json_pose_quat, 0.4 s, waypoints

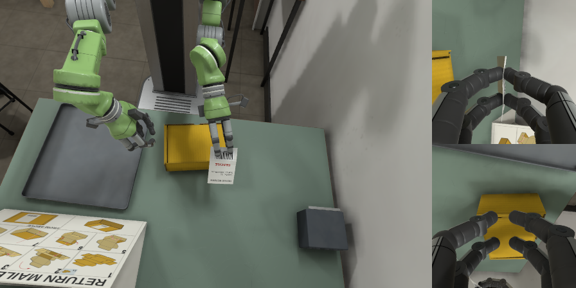R 601 54 155, -6 37 -93, -99 -16 0, 12, tips 18 -14 146, 18 14 146, -18 14 146, -18 -13 146. L 623 279 176, 78 29 -56, 57 4 82, 0, tips 18 5 145, 18 -7 146, -18 -6 146, -18 6 145. Base. Camera 895 217 808, -42 6 -91, -8 99 10
{"right": {"position": [0.601, 0.054, 0.155], "rotation": [0.125, -0.749, 0.635, 0.144], "gripper": 0.012, "thumb": [0.018, -0.014, 0.146], "index": [0.018, 0.014, 0.146], "middle": [-0.018, 0.014, 0.146], "ring": [-0.018, -0.013, 0.146]}, "left": {"position": [0.623, 0.279, 0.176], "rotation": [0.237, 0.562, 0.681, 0.406], "gripper": 0.000, "thumb": [0.018, 0.005, 0.145], "index": [0.018, -0.007, 0.146], "middle": [-0.018, -0.006, 0.146], "ring": [-0.018, 0.006, 0.145]}, "base": [0.000, 0.000, 0.000]}

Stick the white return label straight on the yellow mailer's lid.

{"right": {"position": [0.601, 0.055, 0.154], "thumb": [0.018, -0.015, 0.146], "index": [0.018, 0.013, 0.146], "middle": [-0.018, 0.013, 0.146]}, "left": {"position": [0.565, 0.223, 0.177], "rotation": [0.221, 0.534, 0.702, 0.416], "thumb": [0.018, -0.001, 0.143], "index": [0.018, 0.004, 0.141], "middle": [-0.018, 0.007, 0.139], "ring": [-0.018, 0.000, 0.143]}, "base": [0.000, -0.001, 0.000]}
